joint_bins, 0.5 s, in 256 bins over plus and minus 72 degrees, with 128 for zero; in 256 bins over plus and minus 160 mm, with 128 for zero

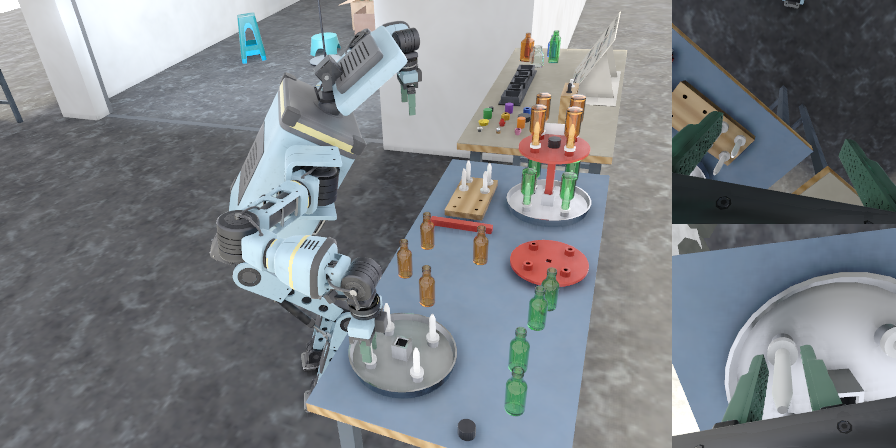R joints 112 133 -88 105 96 -82 -5, 136 -688 57, 1 0 -100, 41 91 1, 32. L joints 157 37 -86 109 -57 102 -103, 408 142 292, 0 0 -100, 0 100 0, 110. Torso joints 307. Base. Camera 69 -1600 995, 3 84 -54, 99 -10 -11

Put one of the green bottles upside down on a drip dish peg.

123 129 153 125 136 108 127 73 128 128 128 128 128 128 128 255 129 128 128 128
